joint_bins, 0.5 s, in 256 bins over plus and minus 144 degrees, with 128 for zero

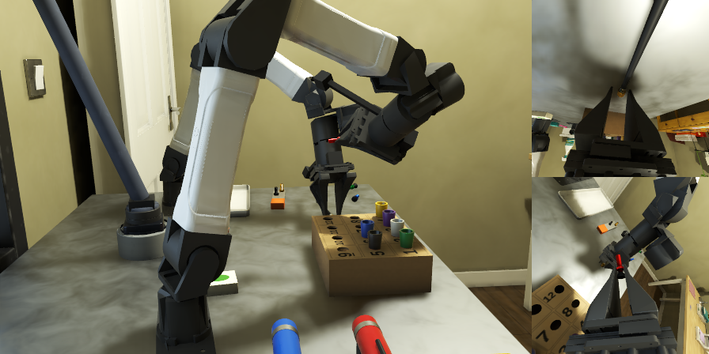R joints 17 16 96 47 31 58, 366 -37 195, -6 87 -48, 51 44 74, 12. L joints 31 23 102 41 67 -59, 382 69 14, -1 -45 -89, 100 -5 2, 25. Camera 65 -876 340, 18 95 -24, 98 -19 -3

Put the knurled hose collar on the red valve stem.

128 128 128 128 128 128 8 128 128 128 128 128 128 86
